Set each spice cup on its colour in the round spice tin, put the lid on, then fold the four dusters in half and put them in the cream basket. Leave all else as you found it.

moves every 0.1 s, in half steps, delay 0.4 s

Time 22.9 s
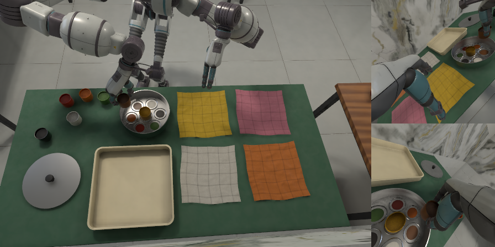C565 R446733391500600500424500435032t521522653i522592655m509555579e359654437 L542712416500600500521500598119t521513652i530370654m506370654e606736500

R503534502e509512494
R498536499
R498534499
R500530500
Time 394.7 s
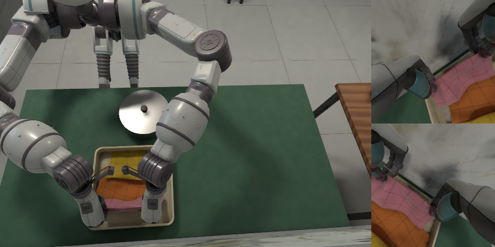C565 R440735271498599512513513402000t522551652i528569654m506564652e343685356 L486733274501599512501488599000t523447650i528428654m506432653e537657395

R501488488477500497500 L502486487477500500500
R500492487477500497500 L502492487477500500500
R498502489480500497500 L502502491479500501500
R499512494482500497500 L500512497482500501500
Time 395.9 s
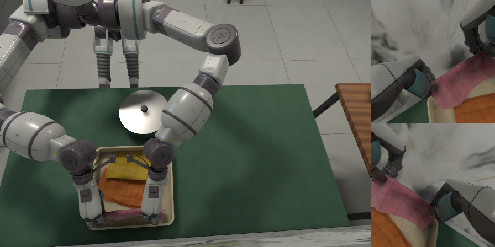C565 R440732267503597475514474404000t522551652i528569654m506564652e331685358 L486731270500597474500526597000t524447651i529429655m506433653e547658404

R497514523493502500500 L499514524493500500500
R497512523493502500500 L499512524494500501500
R499512524493500500500 L499514524494500501500t500478491
R499514524493500500500e488506503 L499514524493500500500
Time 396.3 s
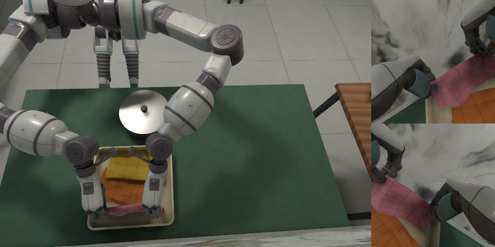C565 R440736272504595468513468406000t522551652i528569654m506564652e327688359 L486734274500595468500532595000t524447651i531429655m506433652e551662408

R497516523496500499500 L497514523493500500500
R499514522496500499500 L497514523494502501500m500506497
R499516522496500499500 L497516523494502501500t500478490
R497516520494500501500 L500518520494500501500
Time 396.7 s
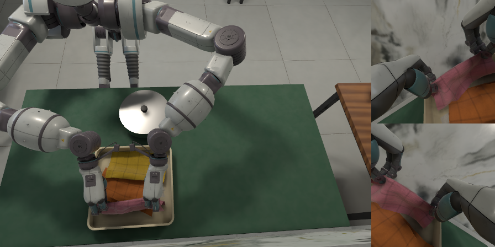C565 R440738277505593463513462408000t522551652i528569654m506564652e324690359 L486737279500593463500537593000t525447651i531429655m506434652e555666411

R497516520494500501500 L500518520m501506498
R498518519496500499500 L500516520496500499500
R500518520496500499500e493508502 L497516520496500499500
R498518519 L498518519497500500500i497521491
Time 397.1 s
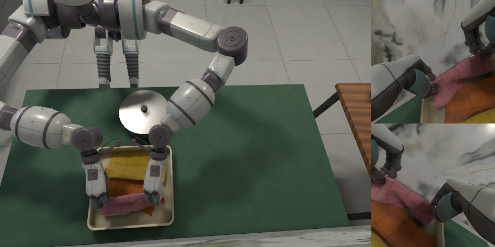C565 R439741282506591459512459410000t522551652i528569654m506564652e322693360 L485740284500591458501542591000t525447651i532429655m505434652e559671415

R499516517497500500500 L499516517497500500500
R499520514 L501518516497500500500
R499518512497500500500 L500518513
R497516510 L499516512
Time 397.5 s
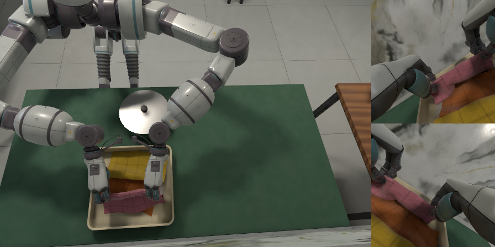C565 R439745286506589456512455411000t522551652i528569654m506564652e320695361 L485743288500590455501545590000t525447651i531429655m506434653e561674418

R498512509 L498512509497500500500
R498508506 L501508506
L500504503500500500500
hold
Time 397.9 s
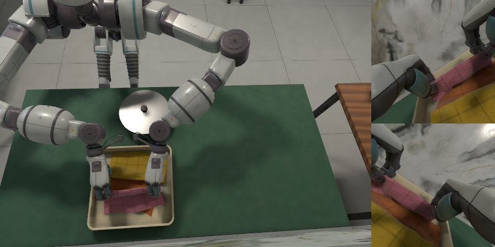C565 R439749289506589454512454412000t522551652i528569654m506564652e320698361 L485747291500589454501546589000t523447651i528429655m506435653e563677419

R500500500
hold
hold
R501496498 L501496498
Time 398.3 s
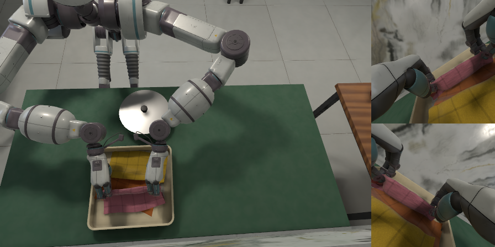C565 R439750290506589454512454412000t522551652i528569654m506564652e319699361 L485749293500588453501547588000t523447651i528429655m506435653e563679420

R501490496e501490498 L501490496
R500480493e501484498 L500482493
R500474490e501484498 L500476490
R500472490e504484498 L500472490
R501472488e504484498 L501472488
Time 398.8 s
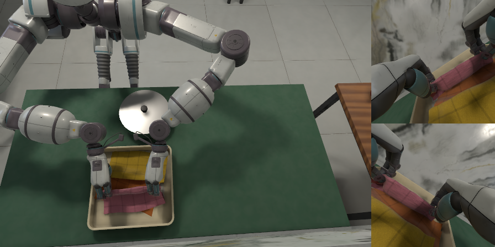C565 R439750290506589454512454412000t522551652i528569654m506564652e319699361 L485748292500588453501547588000t523447651i528429655m506435653e563678420

R501470488498500499500e500484500 L501470488
R501470488e500484500 L501470488
R500470487 L501470486
R501470486 L501470483
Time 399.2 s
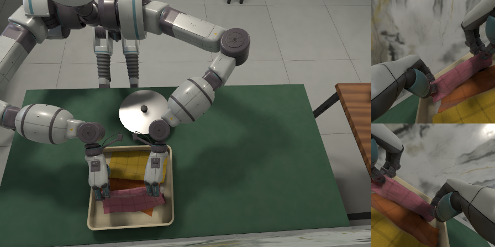C565 R439744288506589454512454412000t522551652i528569654m506564652e319696361 L485743290500588453501547588000t523447651i528429655m506435653e563676420

R502470481 L502470481e493492492
R503470480 L502468481
R502470481 L501470483
R502470481e503478500 L500468480
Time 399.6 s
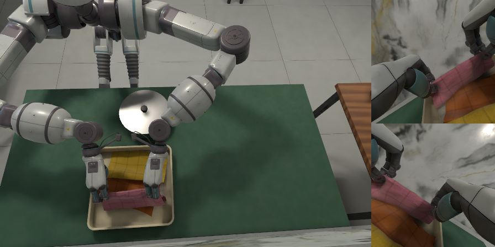C565 R439738285506588454512453412000t522551652i528569654m506564652e320692361 L485736287500588453501547588000t523447651i528429655m506435653e562673419

R502468481 L502472481
R502470481 L502472481
R500478480 L501476478
R501484478 L501484476
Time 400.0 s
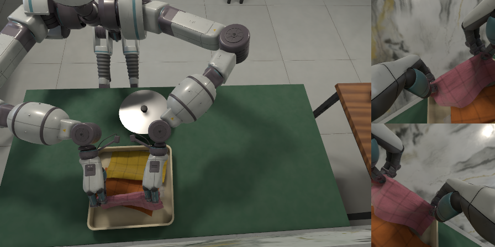C565 R440731281506588454512453412000t522551652i528569654m506564652e321690360 L485730283500589453501547589000t523447651i528429655m506435653e560670418

R502492474 L502492474
R501496473 L502496474
R502498474e512494497 L502498474
R502498474 L502498474
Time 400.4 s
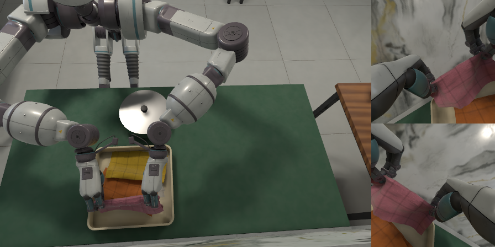C565 R440726276506588454512453412000t522551652i528569654m506564652e322686360 L485724279500589453501547589000t523447651i528429655m506435653e558666416

R501502478 L503502480
R501506483 L501508483
R501512488 L500512490
R501516496 L501516496
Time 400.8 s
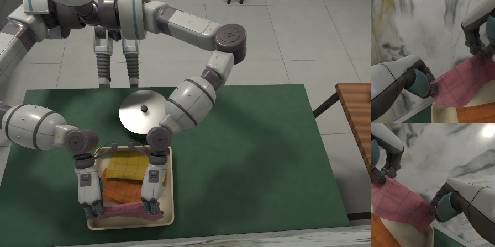C565 R440725270506589454512454412000t522551652i528569654m506564652e324685360 L486723273500589454501546589000t523447651i528429655m506435653e556665412

R500514500 L501514498
R500508500 L500508500
R500504500
R499502502
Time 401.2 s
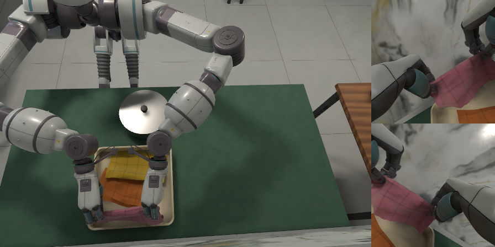C565 R441727267506588454512453412000t522551652i528569654m506564652e326686359 L486725270500589454501546589000t523447651i528429655m506435653e554665410

hold
hold
hold
hold
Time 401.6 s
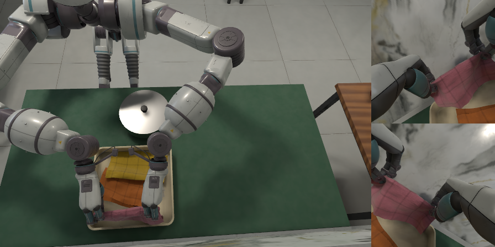C565 R441728267506588454512453412000t522551652i528569654m506564652e326688359 L486727270500588453501547588000t523447651i528429655m506435653e554666409

hold
R500496503 L500498503
R501492506503500500500 L501492506503500500500
R500484510507500500500e496480502 L500484510506500499500
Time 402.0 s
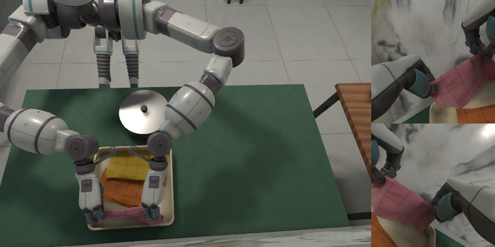C565 R440728267506588454512453412000t522551652i528569654m506564652e326688359 L486727270500588453501547588000t523447651i528429655m506435653e554667409

R499478514509500502500 L498476516507500500500
R498472519509500502500 L497472520510500500500
R500468523512500501500 L500468520512500501500
R502468524512500501500 L501468521513500500500
R508472526512498501500e507472500 L508472526513500500500
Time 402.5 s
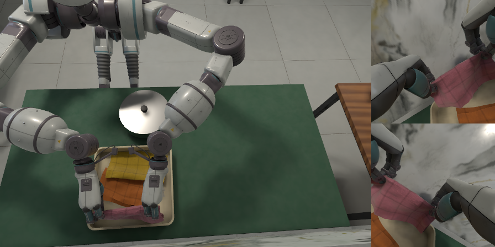C565 R441727268506589456512455411000t522551652i528569654m506564652e326686359 L486725271500589455501545589000t523447651i528429655m506435653e554665410

R520478530512500501500 L518478529513500500500
R532482534510500503500 L530482533510500500500e517490531
R544490538512500504500 L541486536510500500500e524498538
R550490540512500501500 L550492540512500501500e526500542
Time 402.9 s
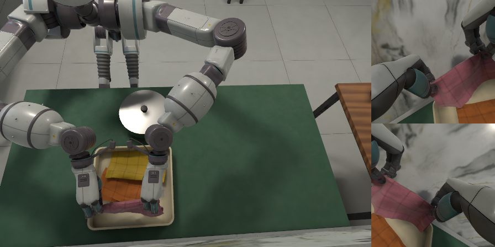C565 R440721273505593463512462408000t522551652i528569654m506564652e326681360 L486719276500593462501538593000t523447651i528429655m506435653e554658413

R551492542512500501500 L551492542512500501500e524500541
R551492542512500501500 L551492542513500500500e526506542
R551492542510500503500 L550490540511500498500e524506541
R551494542510500503500 L550494540511500498500
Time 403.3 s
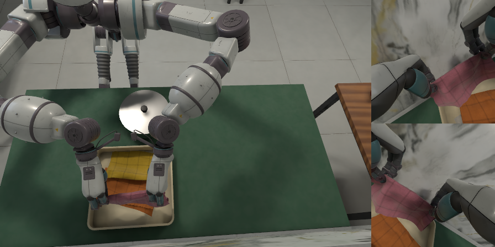C565 R446717281504595470513470405000t522551652i528569654m506564652e331677359 L492715283500595470501530595000t523447651i528429655m506435653e557655419

R551494542512500501500 L550494540512500501500
R551496542512500501500 L551496542512500501500
R554496541510500503500e550486500 L554496541510500500500
R557498544509498502500 L556498542510500500500
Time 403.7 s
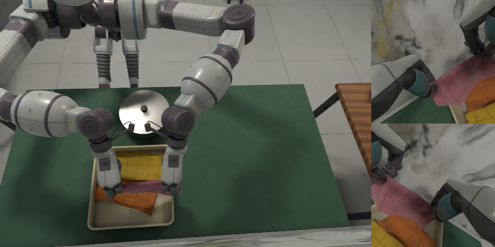C565 R457715290503598478513478403000t522551652i528569654m506564652e340674358 L503714292500597478501522597000t523447651i528429655m506435653e563656429

R559500545509500502500 L557500544510500500500
R559504545509500502500 L557502544510500500500e520528543
R560504543509500502500e556496502 L558504542510500500500e520530543
R559504545509500502500e556494505 L560504543510500500500e518528542
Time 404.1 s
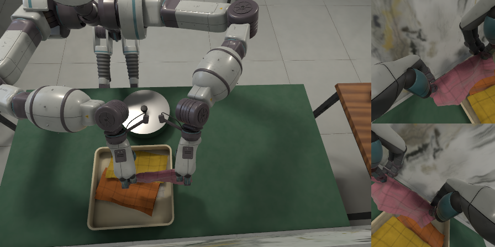C565 R469714299502599486513486402000t522551652i528569654m506564652e351672357 L514713302500599485501515599000t523447651i528429655m506435653e568658438

R559500545507500500500e558494506 L559502545508500499500e515522539
R559504548509500502500e558500506 L559504545508500499500e515526539
R559504545509500502500e560500510 L559504545510500500500e514530538
R557506541507500500500e557498511 L555504540510500500500
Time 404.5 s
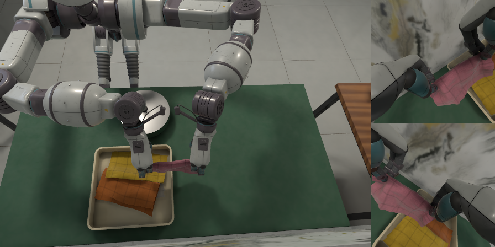C565 R482715309501600493514493401000t522551652i528569654m506564652e363672357 L527713311500600492501508600000t523447651i528429655m506435653e573664448

R535504524504500501500e535502507 L535504524
R511500508e510500503 L511500508
hold
hold
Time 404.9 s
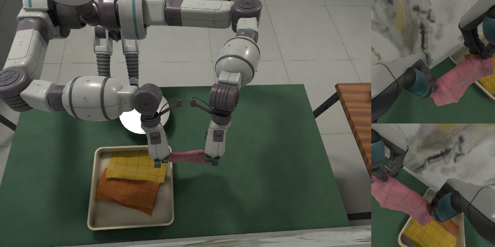C565 R494715319500600499514499401000t522551652i528569654m506564652e376671359 L540714321500600498501502600000t523447651i528429655m506435653e576670457

hold
hold
L503500500
R502500501
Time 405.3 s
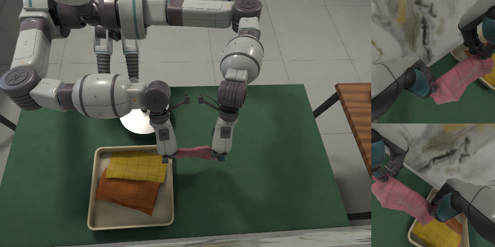C565 R499716322499600501513501401000t522551652i528569654m506564652e381671360 L544714325500600500501500600000t523447651i528429655m506435653e577672460

hold
L500500500
hold
hold
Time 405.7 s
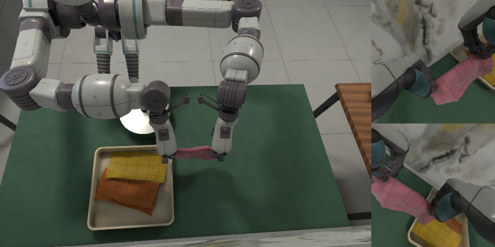C565 R499716322499600501514501401000t522551652i528569654m506564652e380671360 L545714325500600501501499600000t523447651i528429655m506435653e577672460

hold
hold
R525502519504500501500e527492508 L525502519504500501500
R551504539507500500500e548472516 L549504538507500500500
R564504548507500500500e559472522 L563504546507500500500e504516521
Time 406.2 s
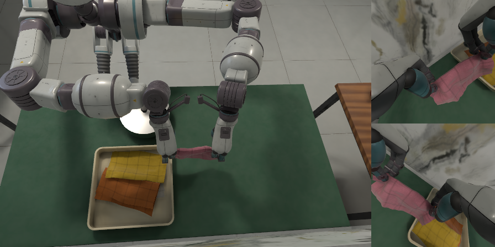C565 R499716322499600501514501401000t522551652i528569654m506564652e381671360 L545714325500600501501499600000t523447651i528429655m506435653e577672460

R563504546509500502500e560490520 L562506547508500499500e507530530
R556506542509500502500e558504519 L556506542508500499500e507534530
R549510538507500500500e552506517 L551512539510500500500e506530525
R542518534507500500500 L542516534510500500500
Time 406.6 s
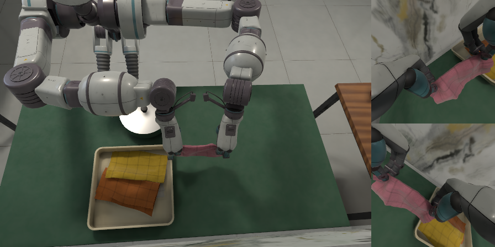C565 R506717328499600504513504401000t522551652i528569654m506564652e386669362 L551715330500600504501496600000t523447651i528429655m506435653e578674463

R533524530507500500500 L533524530507500500500
R523530525506500499500 L525530524506500499500
R518532519506500499500 L518534519507500498500
R515534517504500501500 L514534518507500500500
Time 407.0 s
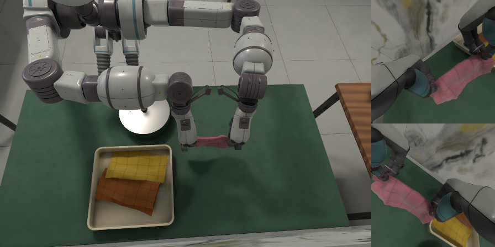C565 R518718337498599510513510401000t522551652i528569654m506564652e398668366 L563717339500599510501490599000t523447651i528429655m506435653e580680470

R513534515504500501500 L513532515506500499500
R513532510504500501500 L512530507
R510528500e512508504 L508528499503500500500
R506526489e506508502 L506526489
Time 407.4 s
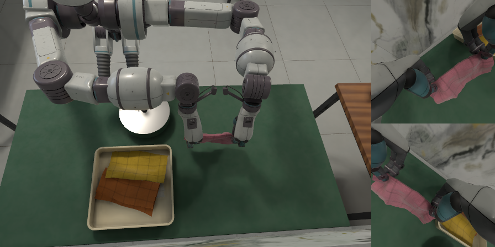C565 R523725342498599515513515402000t522551652i528569654m506564652e404672368 L568723344501599515501485599000t523447651i528429655m506435653e580685474

R502522481 L503522482500500500500
R500522477 L501520478
R501520476498500499500 L503520477497500500500
R503518477496500499500 L503520477
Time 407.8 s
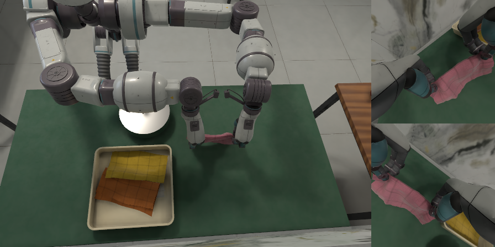C565 R525731343497599517513517402000t522552652i528569654m506564652e407676369 L571730346501598517501483598000t523447651i528429655m506435653e580686475

R503516477496500499500e498520499 L501518478496500499500
R501512478494500498500e500520497 L501514478493500500500
R500510477494500498500e497512498 L501514478493500500500
R501506478493500500500e497502500 L501512478493500500500
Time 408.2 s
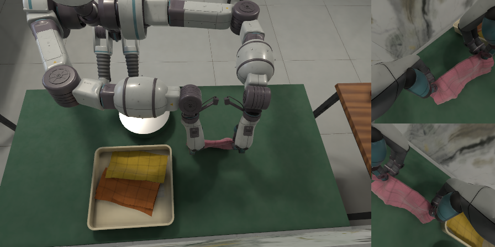C565 R525736339498599516513517402000t522552652i528569654m506564652e408679368 L571734341500599516501484599000t523447651i528429655m506435653e580684471

R501508476493500500500e504500501 L501510478493500500500
R503508477491500498500 L501510478492500501500
R501506478491500498500 L501512478492500501500
R500506480493500500500 L502512481493500500500
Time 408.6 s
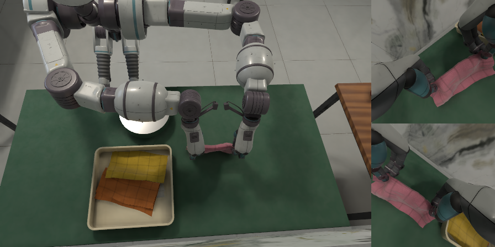C565 R526739334498599512514512402000t522551652i528569654m506564652e408682368 L571737336501599512501488599000t523447651i528429655m506435653e580682469

R501506483494500498500 L502508481494500498500
R501504488496500499500 L502506487496500499500
R500502493 L500504493497498500500
L500502497497498500500
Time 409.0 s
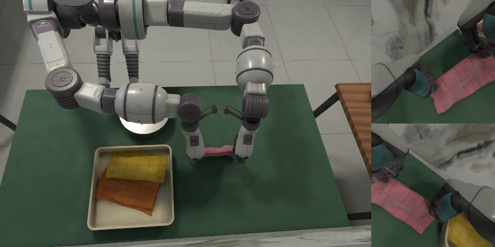C565 R526740328499600506514507401000t522551652i528569654m506564652e408682368 L572740331500600507501493600000t523447651i528429655m506435653e579682467

L500500500
R500500500
hold
hold
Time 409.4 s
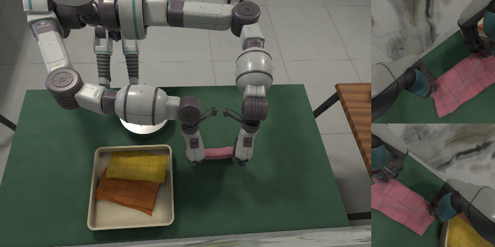C565 R526741326499600504514504401000t522551652i528569654m506564652e408683368 L572741328500600504500496600000t523447651i528429655m506435653e579681466

hold
hold
R497500500 L497500500
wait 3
R501502496 L501500496
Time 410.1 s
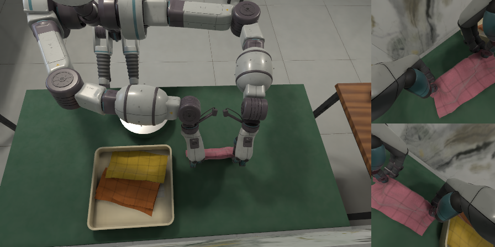C565 R526741326499600504514504401000t522551652i528569654m506564652e408683368 L572741328500600504500496600000t523447651i528429655m506435653e579681466

R500504493503500500500 L500502493503500500500
R500508487506500499500 L500506487507500500500
R502512481507500500500 L502510481507500500500
R501514478509500502500 L501510478508500499500
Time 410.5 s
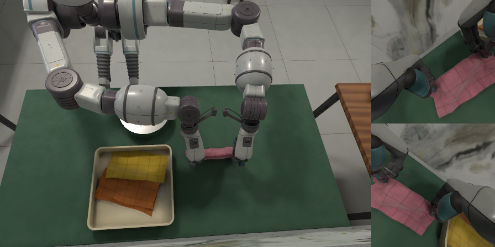C565 R526741326499600504514504401000t522551652i528569654m506564652e408683368 L572741328500600504500496600000t523447651i528429655m506435653e579681466

R503514480509500502500 L503512480510500500500
R503512480509500502500 L501510478510500500500
R503514477509500502500 L501510478508500499500
R503514477507500500500 L503510477508500499500
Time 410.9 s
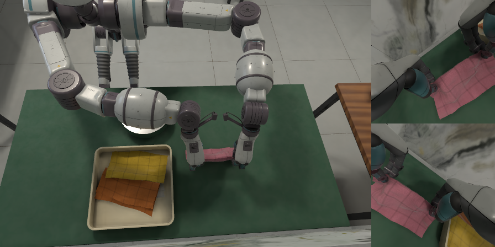C565 R526743323499600509514509401000t522551652i528569654m506564652e409685369 L572743325500600508500492600000t523447651i528429655m506435653e578678461

R503514480507500500500 L501512478508500499500
R501512483506500499500 L501512478507500500500
R498510489503500500500 L502512481507500500500
L500508490
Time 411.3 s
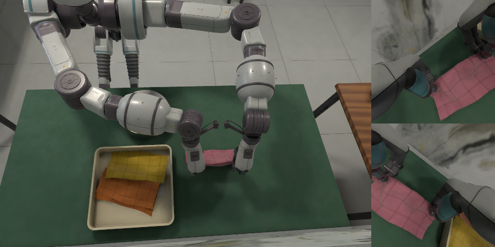C565 R527746318497599516513516402000t522552652i528569654m506564652e413687371 L572745321500599515500485599000t523447651i528429655m506435653e576673452

hold
hold
L500500500
hold
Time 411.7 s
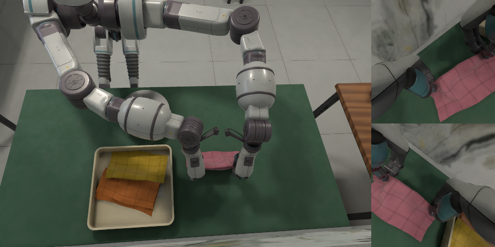C565 R527748315497598519513519403000t522552652i528569654m506564652e416690372 L572748317500598521500479598000t523447651i528429655m506435653e573670444

hold
R500496503498500499500 L500498503496500499500
R501490506494500498500e490486493 L500492507492500501500
R498482509488500499500 L499488512487500500500
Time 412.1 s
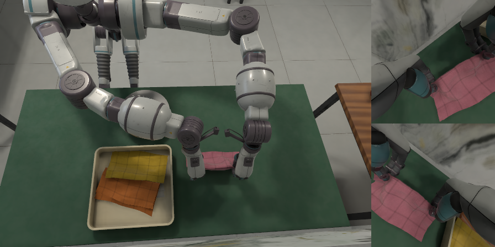C565 R527748316497598519513519403000t522552652i528569654m506564652e416690372 L572748317500598521500479598000t523447651i528429655m506435653e573670443

R499476512486500499500 L498484513482500501500
R499474512484500498500 L498484513480500500500
R500476513484500498500 L498484513480502500500
R499476512484500498500 L498486513479502501500
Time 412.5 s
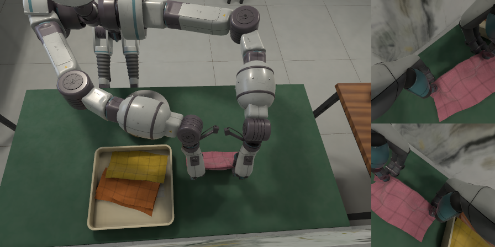C565 R527747316498599516514516402000t522552652i528569654m506564652e415688371 L572747317500599517500483599000t523447651i528429655m506435653e573671445

R499476512484502498500 L499486514479500501500
R500478513483502499500 L499486514479500501500
R499478514483500499500e488492496 L498488513479500501500
R498480516481500498500e488508493 L498494516477500500500
